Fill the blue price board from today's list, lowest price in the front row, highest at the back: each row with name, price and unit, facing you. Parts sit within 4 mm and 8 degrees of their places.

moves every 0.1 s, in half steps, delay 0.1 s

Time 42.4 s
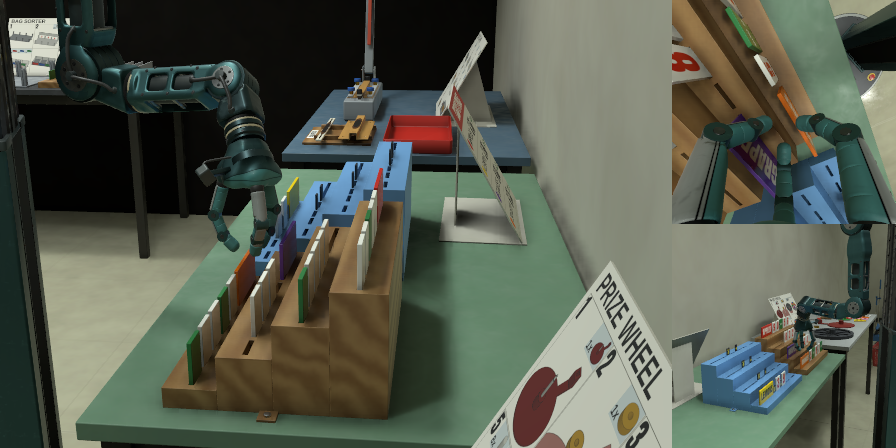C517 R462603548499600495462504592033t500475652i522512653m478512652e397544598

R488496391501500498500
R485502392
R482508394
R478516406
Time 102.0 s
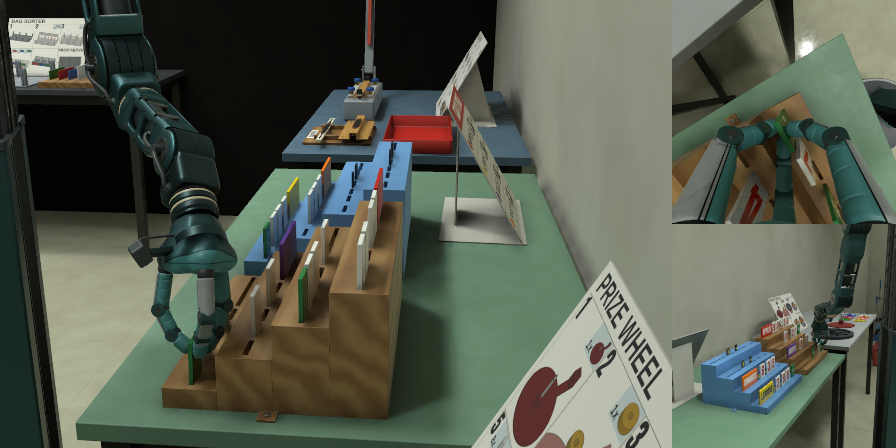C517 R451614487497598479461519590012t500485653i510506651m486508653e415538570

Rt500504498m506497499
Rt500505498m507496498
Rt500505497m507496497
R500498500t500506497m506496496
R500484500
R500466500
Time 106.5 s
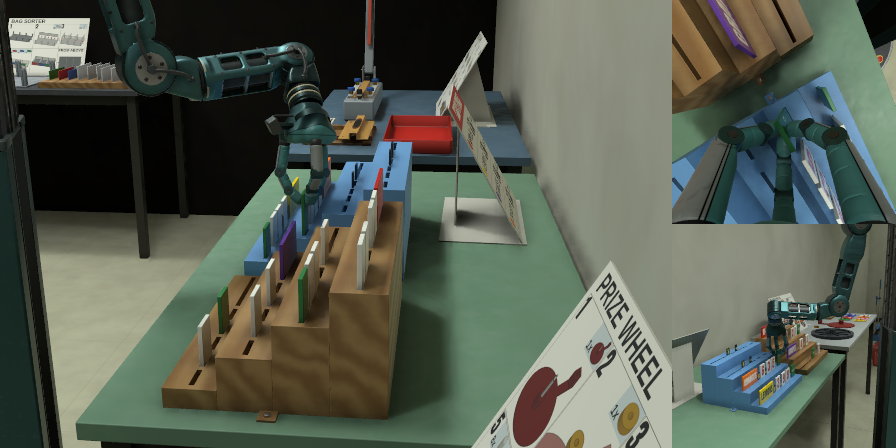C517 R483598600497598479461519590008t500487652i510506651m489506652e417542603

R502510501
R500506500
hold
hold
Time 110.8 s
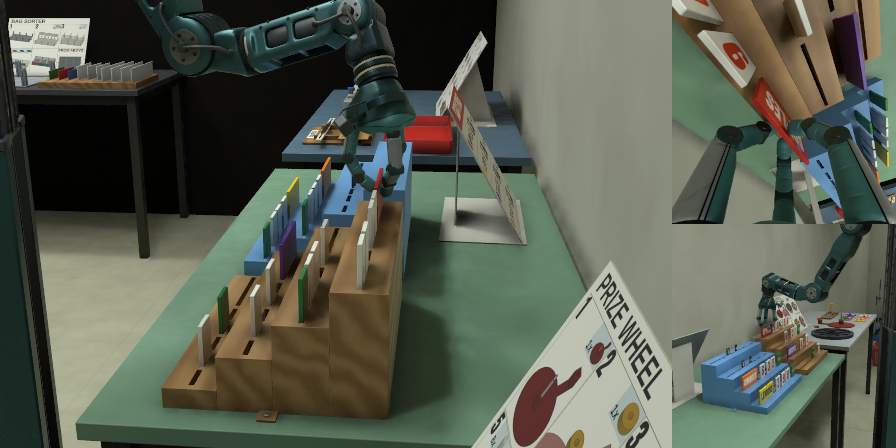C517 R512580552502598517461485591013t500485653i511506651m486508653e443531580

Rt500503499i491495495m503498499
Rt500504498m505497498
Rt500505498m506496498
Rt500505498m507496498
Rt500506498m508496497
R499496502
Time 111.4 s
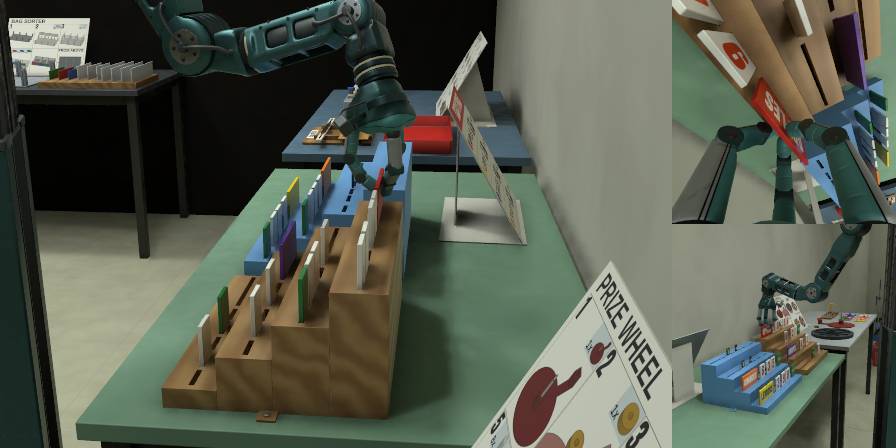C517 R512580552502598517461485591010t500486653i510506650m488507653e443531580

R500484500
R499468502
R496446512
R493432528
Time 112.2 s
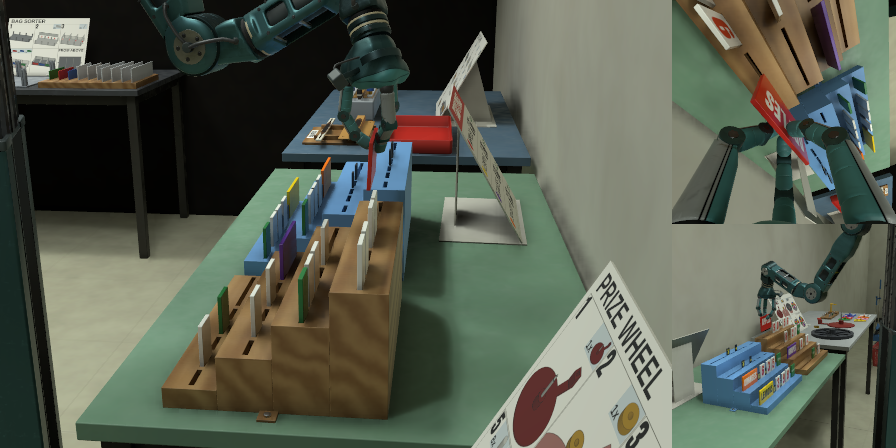C517 R510564566503598517461485591009t500487652i510506651m489506653e443532587

R500502614
R501502613502498501500
R501504613
R501504613503498499500
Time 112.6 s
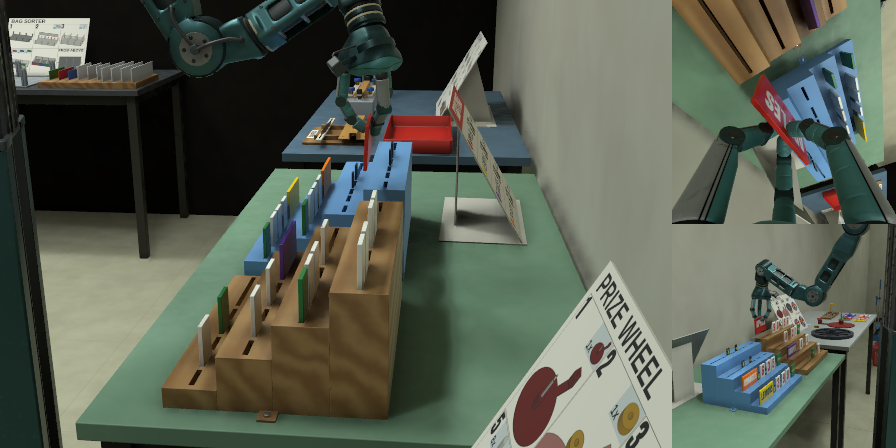C517 R510564589502598518459485590009t500487652i510506651m489506653e442533597

R500502614504498500500
R501502613
R500502614
R501504613503500499500
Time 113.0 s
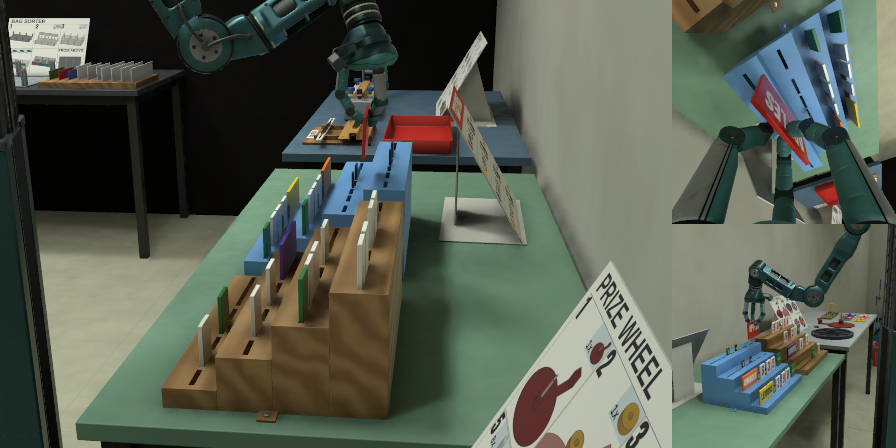C517 R510565613502598519459484590009t500487652i510506651m489506653e443532606

R501502613504502500500
R499504612
R499504612503502499500
R499508612503502499500
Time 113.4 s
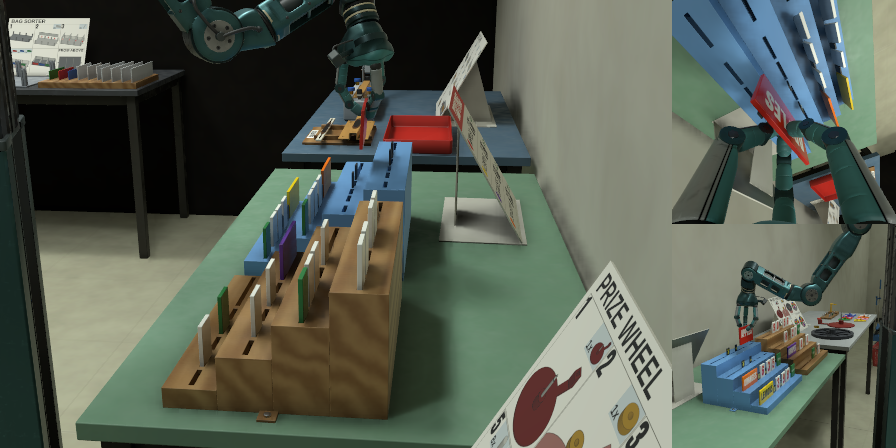C517 R510565637503598520459482590009t500487652i510506651m489506653e445528617

R499514612503502499500
R498522606503502499500
R497540590
R496554570
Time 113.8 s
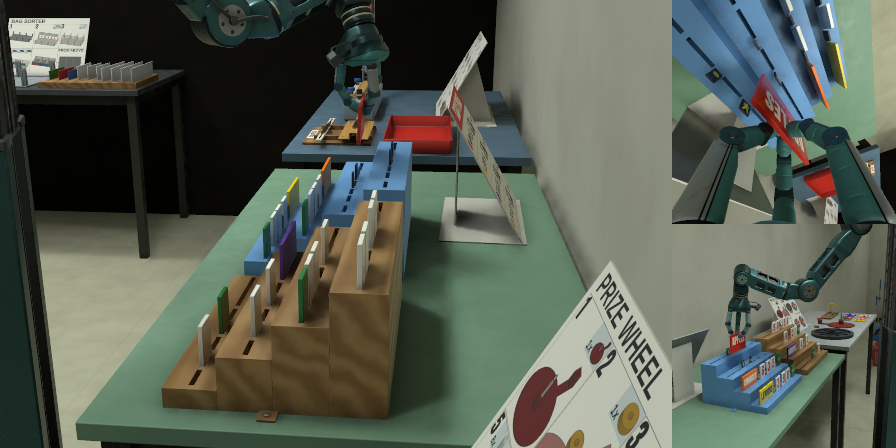C517 R510569659503598521461482590009t500487652i510506651m489506653e447522628

R497562541
R497560519
R500548504
R500532500
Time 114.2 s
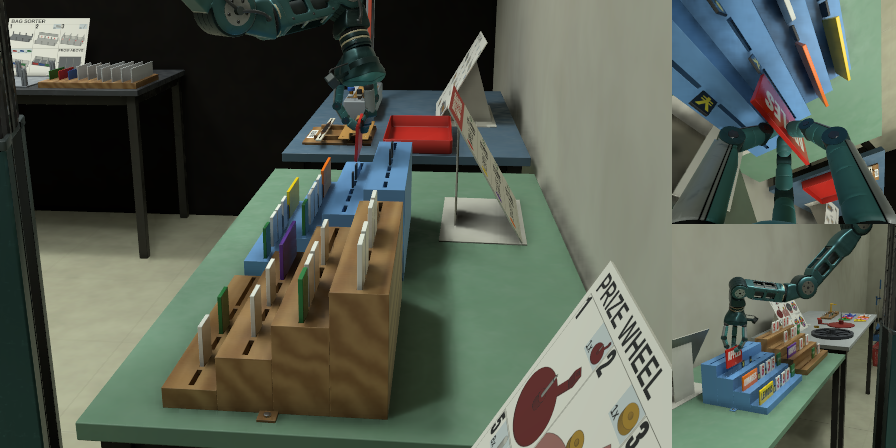C517 R509581667503598522461481590008t500487652i510506651m489506653e447521631

R501516498
hold
hold
hold
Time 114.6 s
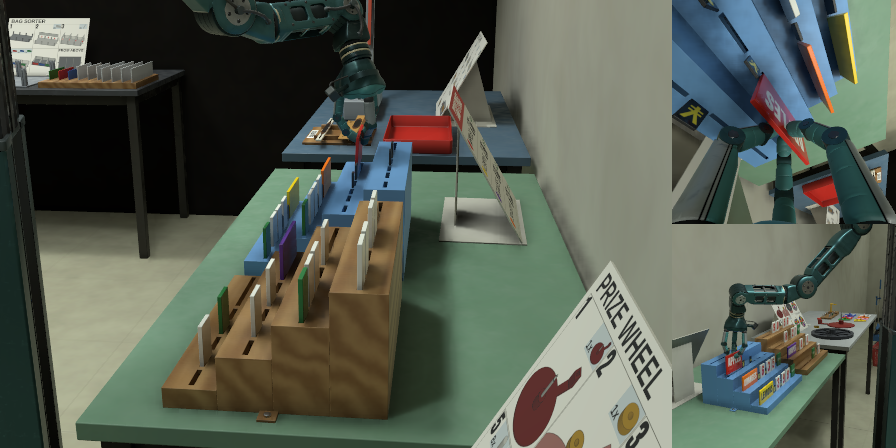C517 R509585667504597522461481590009t500487652i510506651m489506653e448520631

hold
R498502499501502494500
R498506499501504489500
R498510499502502492500
R500510500
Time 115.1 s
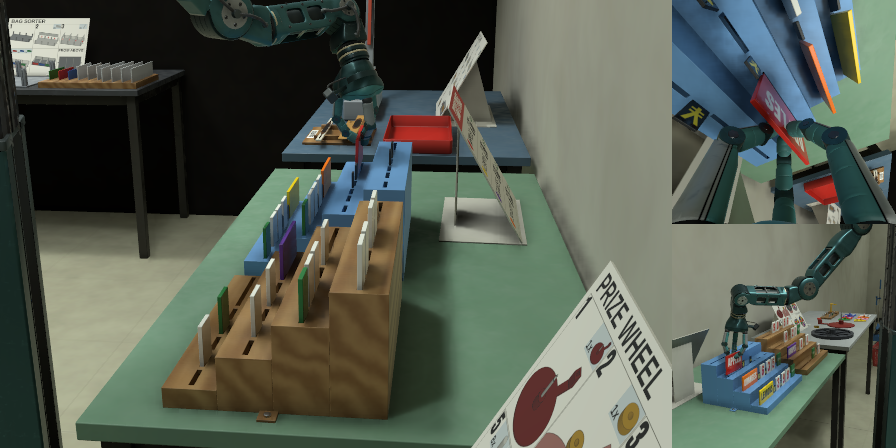C517 R509586667508597522461483591008t500487652i510506651m489506653e445523630

R499510497
R499508497
R500508500496500500500
R502510505491500500500
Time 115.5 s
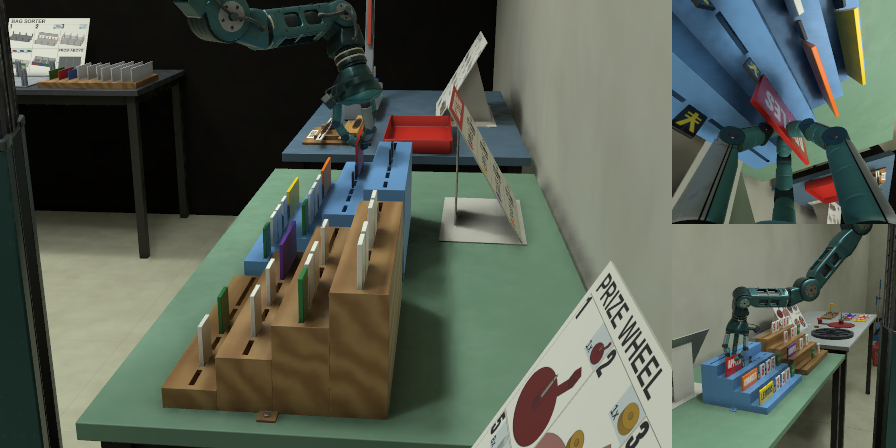C517 R509588667509597523461482590008t500487652i510506651m489506653e445523630

hold
hold
hold
hold
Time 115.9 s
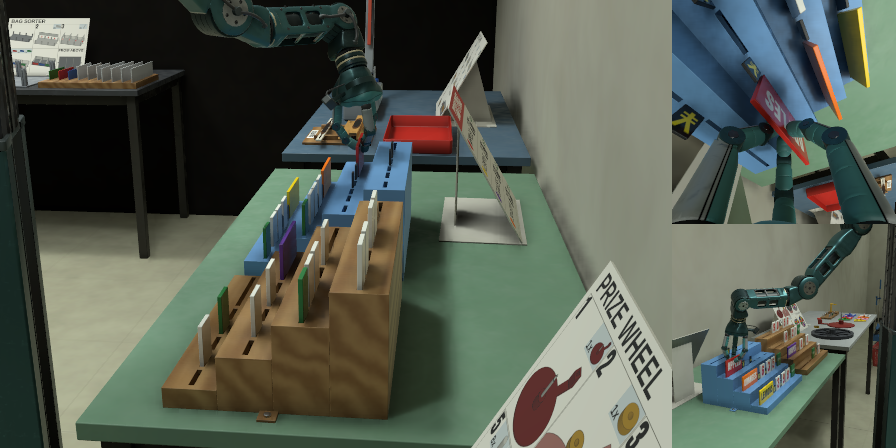C517 R509589667509598519461486591008t500487652i510506651m489506653e446521632

hold
hold
R499506502497500501500t500499500i493496496m499500499
R499512502i498499499m499500500
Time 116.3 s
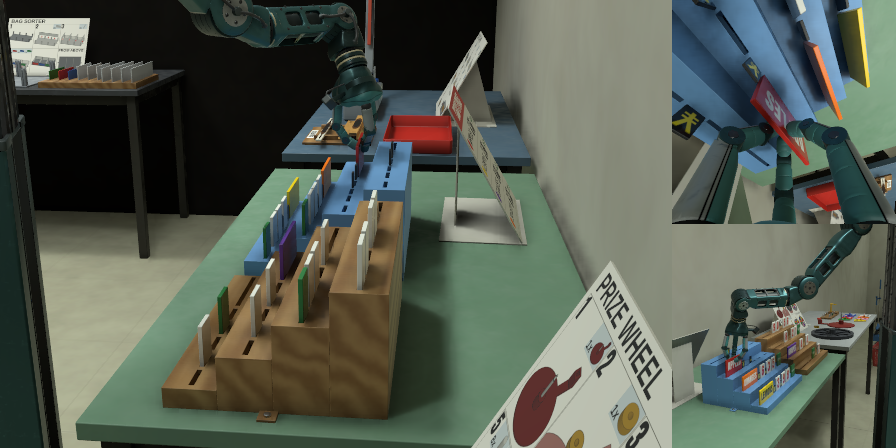C517 R509589667509598519461486591009t500487652i510506651m489506653e446521632

R501510503497500501500i501500500
R502508501i501501500
Rt500499500i501501500m499501500
R498498499t500497500i502501500m498501500
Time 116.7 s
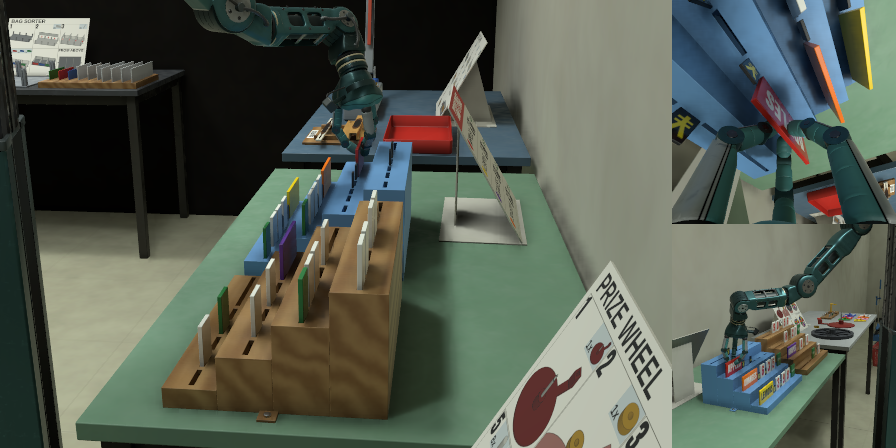C517 R510591668508598517461487591012t500486653i512507651m488507653e447519633

R498484499t500493500i505503500m493504500
R498472495t500490500i510506501m491505500
R497466471i508505501
R491466442i505503501
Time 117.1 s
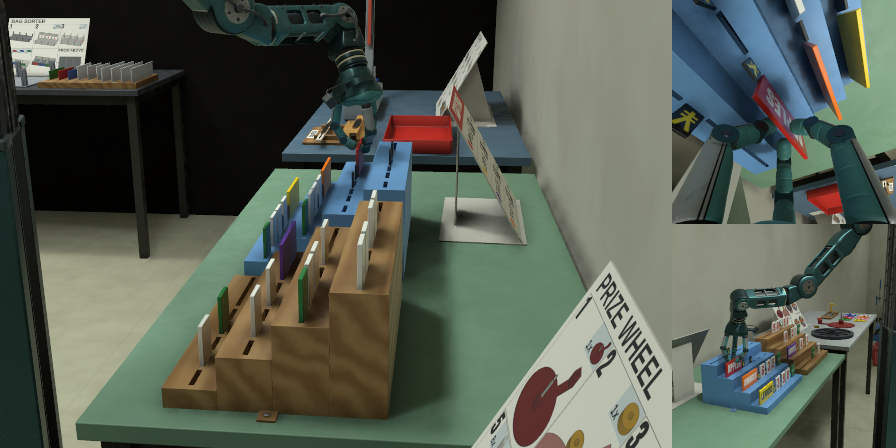C517 R509587667508598517461487591027t500478653i518511652m481511653e446522631

R488468413
R485470396497500501500
R485474387495500502500
R488476386495500502500
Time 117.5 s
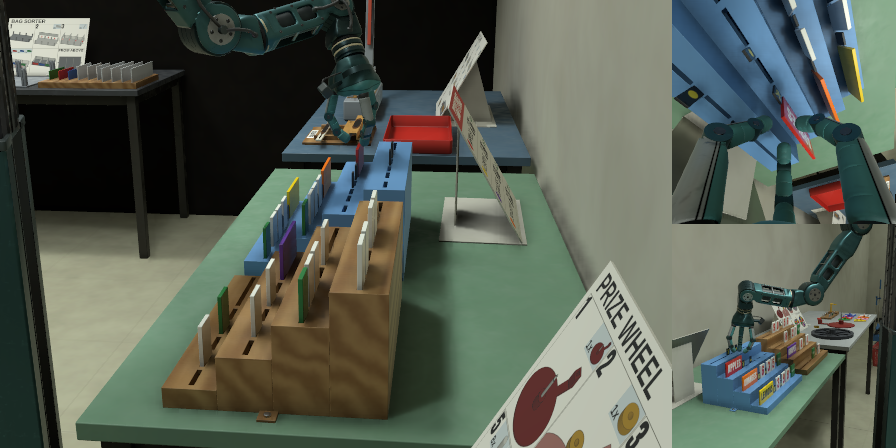C517 R507581649508598516461488591033t500475653i521512652m478513653e439531619

R491480385495500502500
R495484385492502503500
R498490385492502503500
R502492385492500503500
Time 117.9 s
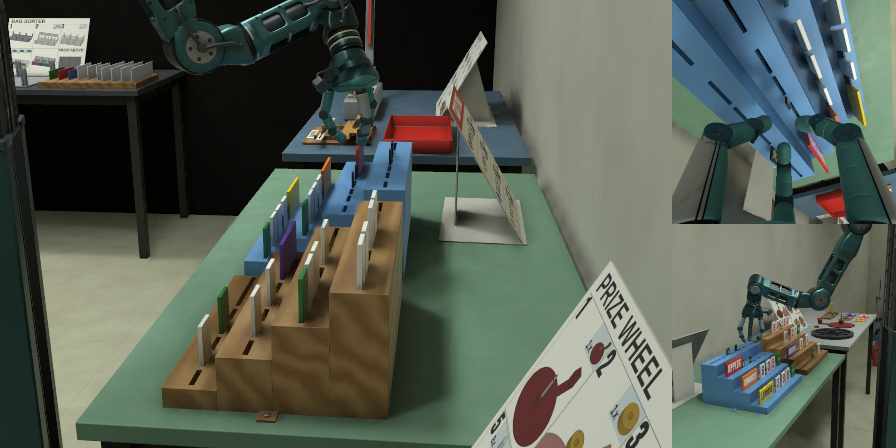C517 R505577625507599512462491592033t500475653i521512652m478513653e435535609

R504494386492500503500
R506492386490500502500
R504494386489500504500
R504494386489500504500
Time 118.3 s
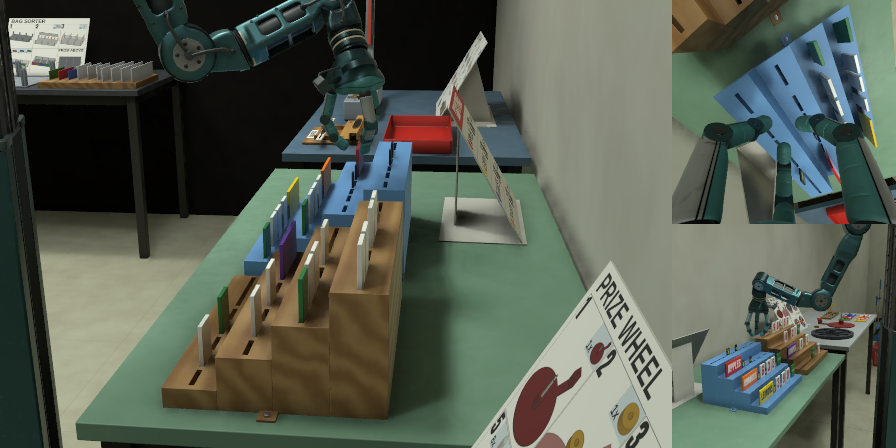C517 R506575601505600507462496592033t500475653i521512652m478513653e434537601

R504492386490500502500
R504492386490500502500
R504492386487500503500
R504492386487500503500
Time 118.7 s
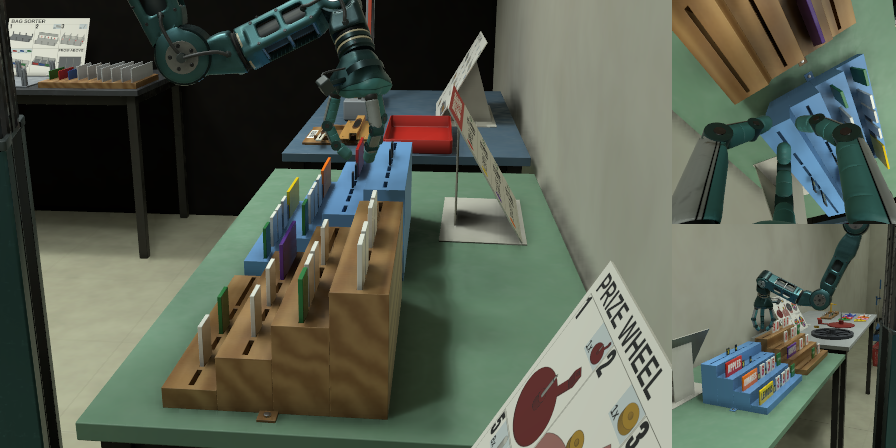C517 R507574577503600500462501592033t500475653i521512652m478513653e436536594

R506492386490500502500
R506494386490500502500
R504494386490500502500
R504492386490500502500
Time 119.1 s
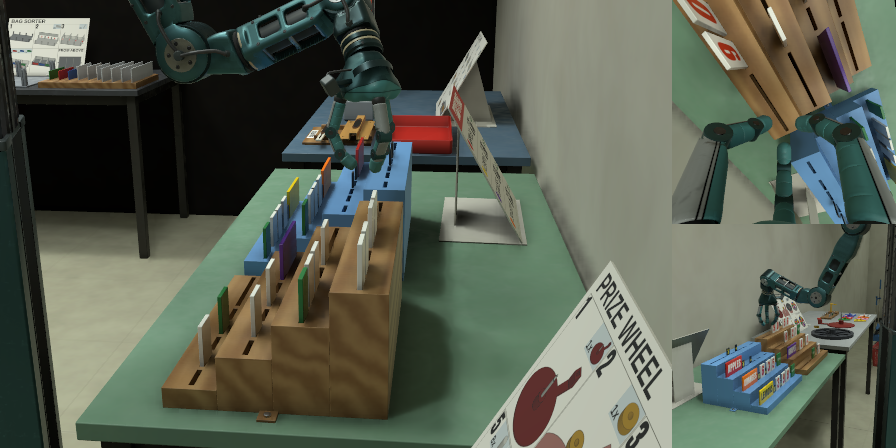C517 R507572556501600494462506592033t500475653i521512652m478513653e438535588

R504492386490500502500
R504492386492500503500
R504494386493500501500
R504492386493500501500
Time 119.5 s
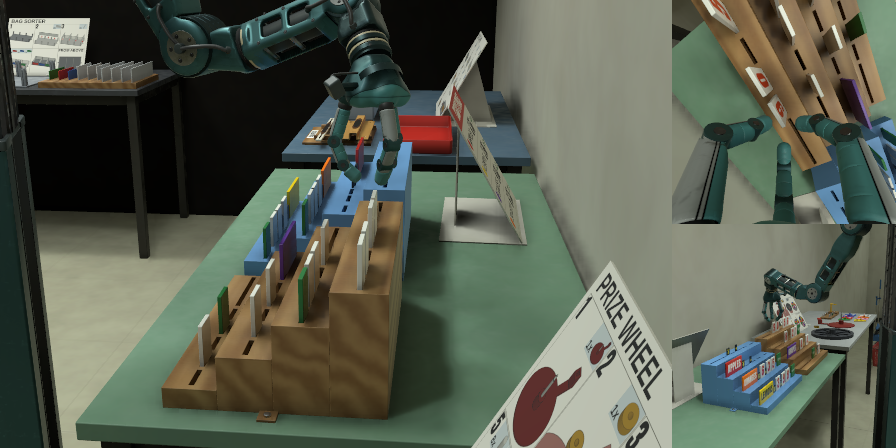C517 R508571528499599488461510592033t500475653i521512652m478513653e444529576

R501494386493500501500
R500494386
R493496385496500500500
R491496385496500500500
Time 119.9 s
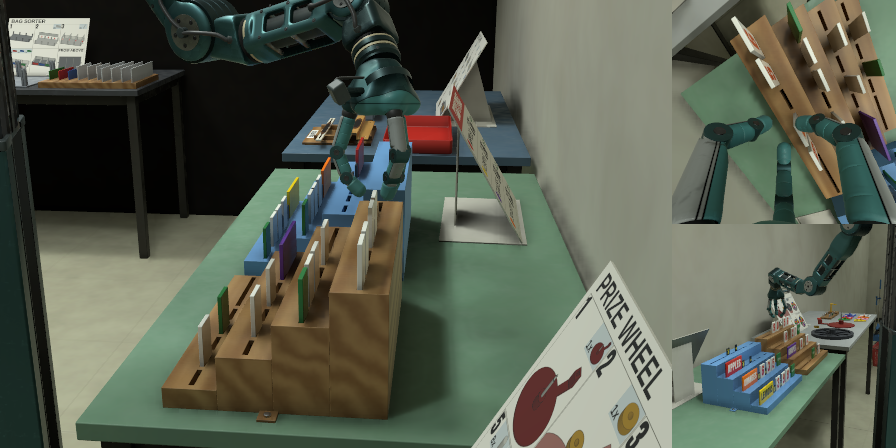C517 R508570504498599485461513591033t500475653i521512652m478513653e448521563

R482506394
R477516408
R478532437
R482542464
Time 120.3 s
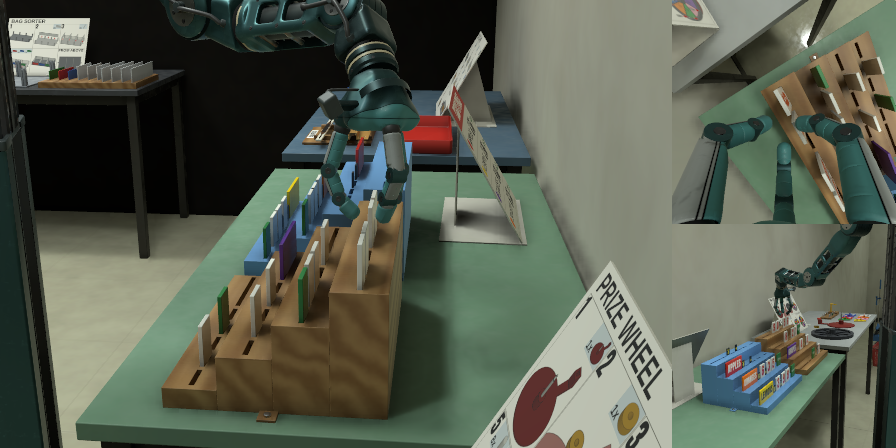C517 R505572483497599484461514591033t500475653i521512652m478513653e450513552

R491544487
R497534496
R502518501
R502506501498500499500
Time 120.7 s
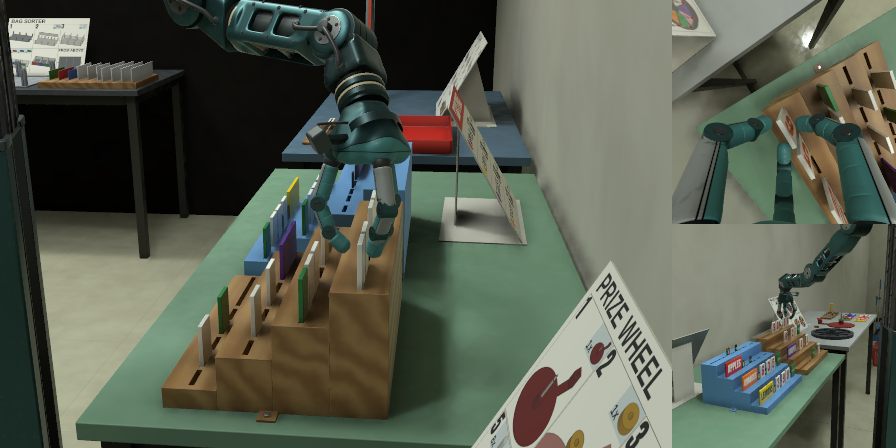C517 R503580480497599484461514591033t500475653i521512652m478513653e450510550

hold
hold
Rt500507501i495497501m506497500
R499500502i494496500m505497501
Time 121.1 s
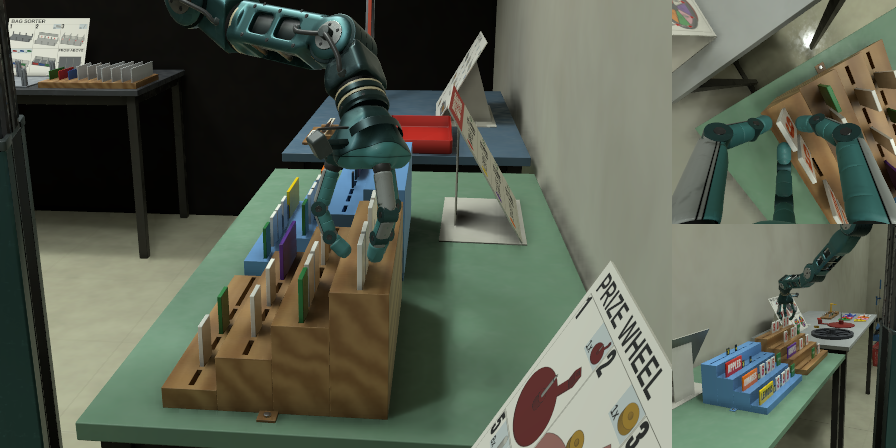C517 R503580480498599483461515591033t500475653i521512652m478513653e450511550

Rt500508500i493496499
Rt500506499i492495497m506496499
Ri492495497
Ri492495497
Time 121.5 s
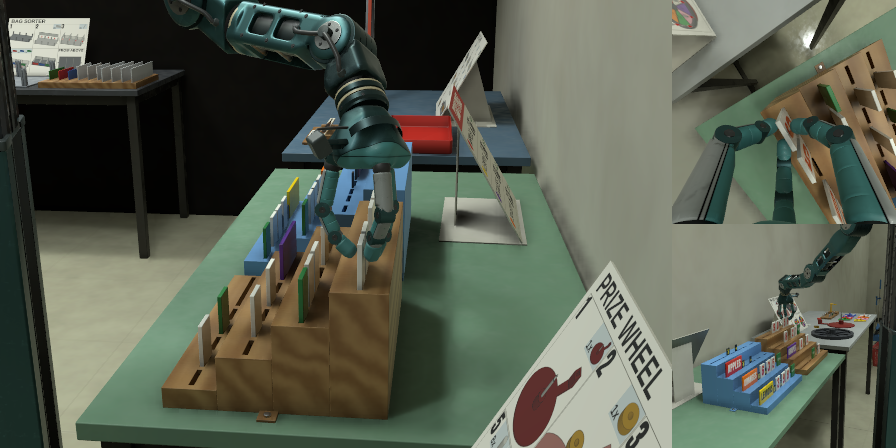C517 R503580480498598483461515591016t500484653i513507651m485509653e450511550

Ri492496497
Rt500502499i492495496m503498499
Rt500503499m504498499
Rt500504498m506497498
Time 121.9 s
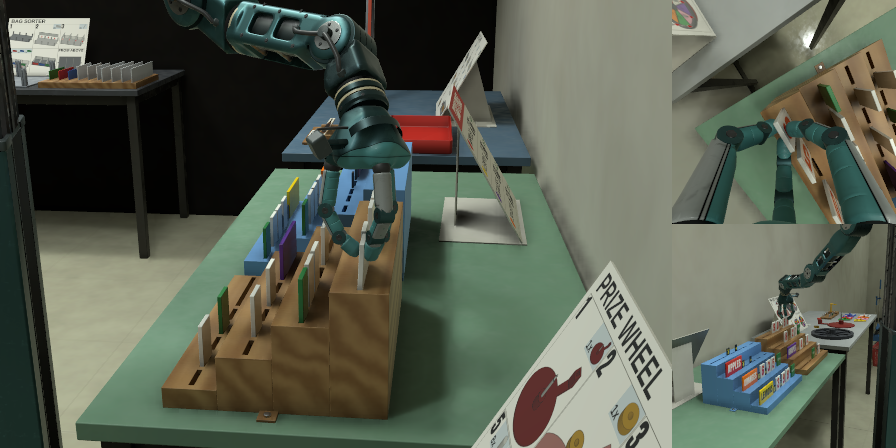C517 R503580480498599483461515591011t500485653i510506650m487508653e450511550

Rt500505499m506496498
Rt500506498m507496497
R500496500
R500484500
R500466500
R499442502
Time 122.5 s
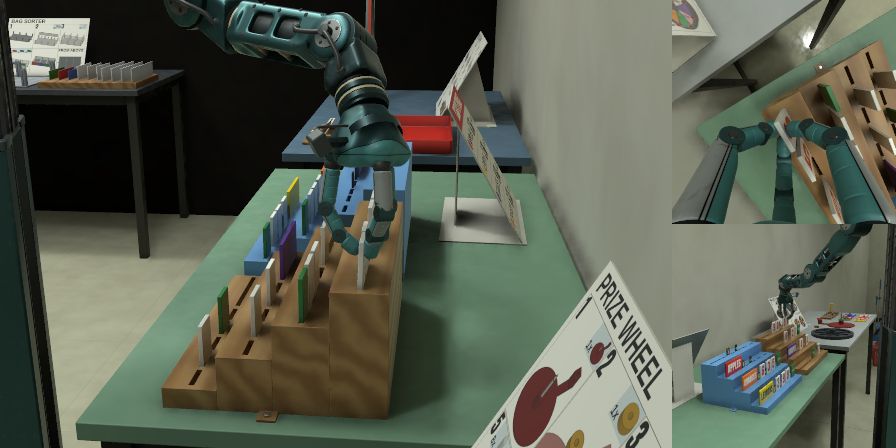C517 R503578480498598483461515591009t500487653i510506651m489507653e449512551

R498422504
R500404509
R501398521
R503416551
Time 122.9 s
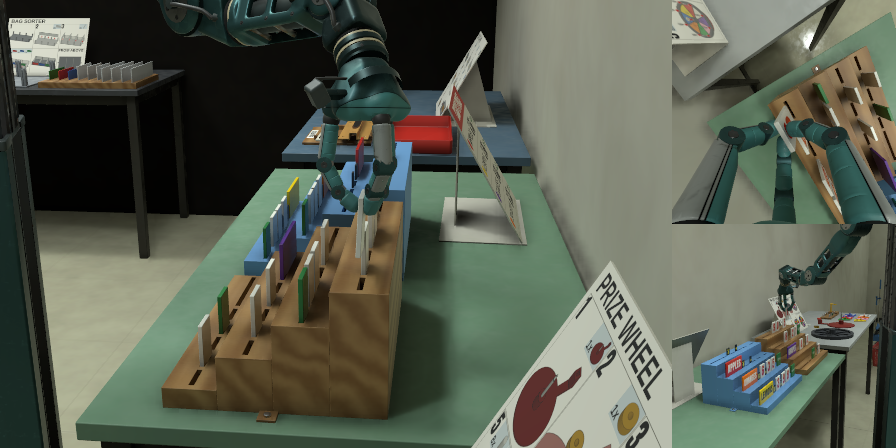C517 R503561481498598482461515591009t500487653i510506651m489507653e449514552

R503446582
R503480605499500502500
R503502614
R504514616
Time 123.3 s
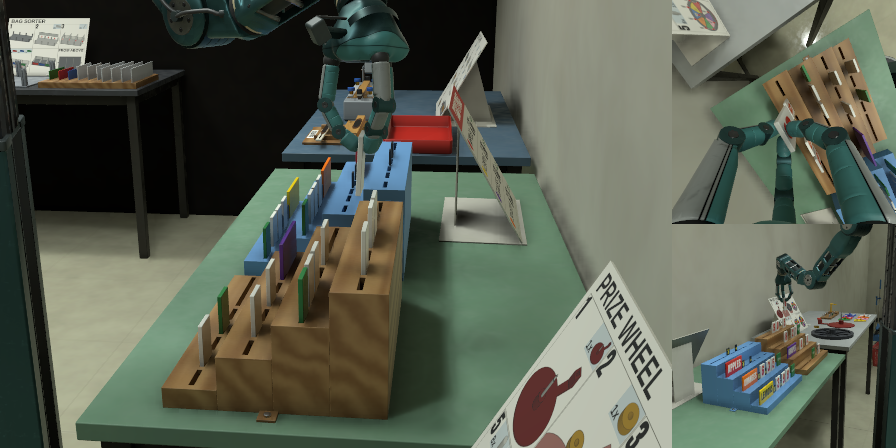C517 R503551495498598482461516591009t500487653i510506651m489507653e448520560

R502518615
R503520614
R503520614
R503518614
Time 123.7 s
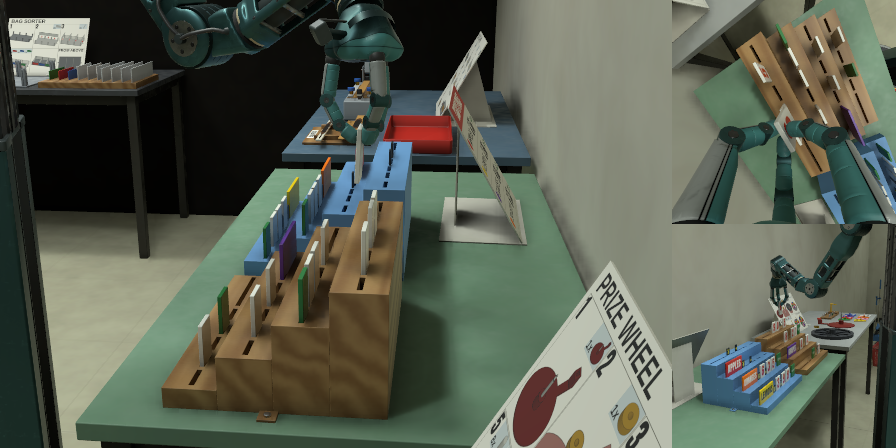C517 R504555522498598482461516591009t500487653i510506651m489507653e444529576

R502518615
R502518615
R503518614
R504518612
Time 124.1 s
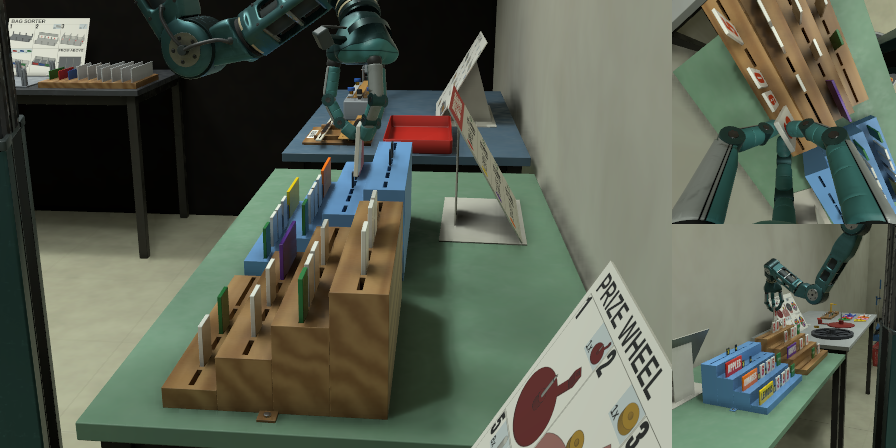C517 R504558546498598481461516591009t500487653i510506651m489507653e440533588

R504518612
R502516611
R501516613
R503516614
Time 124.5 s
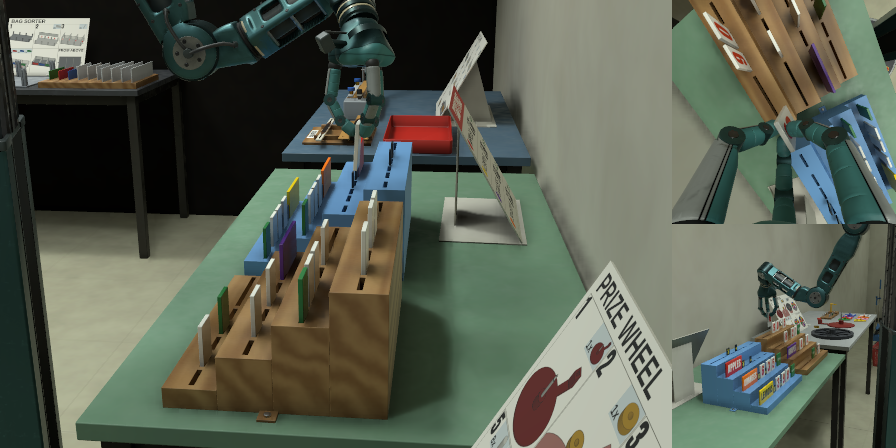C517 R505561566498598482461516591009t500487653i510506651m489507653e439535595

R503518614
R503516614
R504516612
R502516611
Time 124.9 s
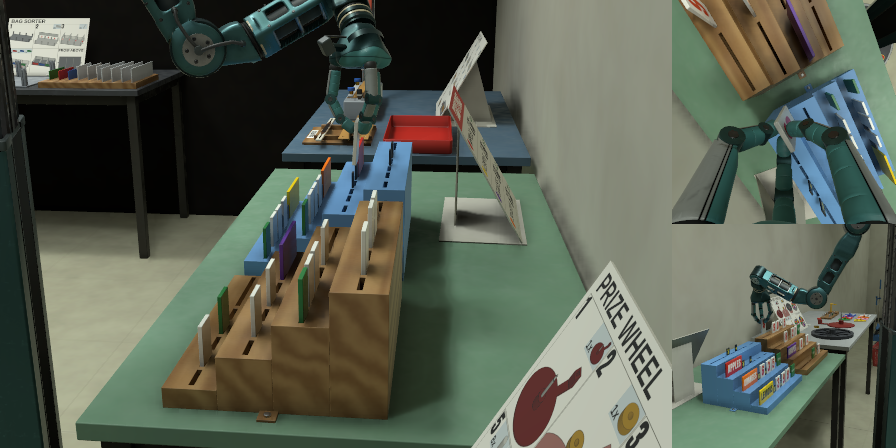C517 R505565593498598481461516591009t500487653i510506651m489507653e440534606

R501518613503500499500
R501516613
R504516612
R504516612
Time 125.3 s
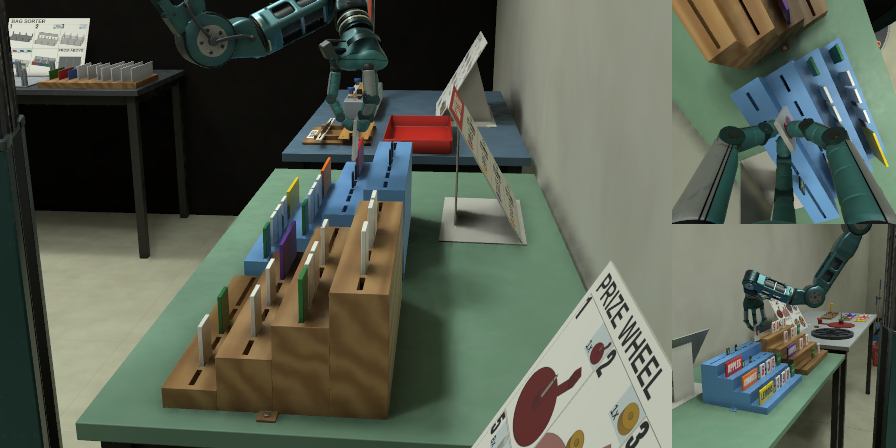C517 R506568613498598482462516591009t500487653i510506651m489507653e441531614

R503518609
R500530597
R499544573
R497554541
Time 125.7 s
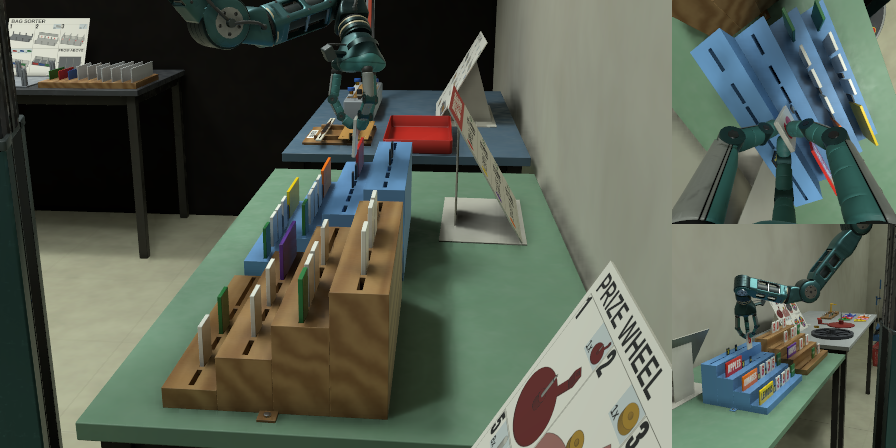C517 R506574637498598482461516591009t500487653i510506651m489507653e446523628

R499556515
R499546502
R499534497
R499518497503500499500
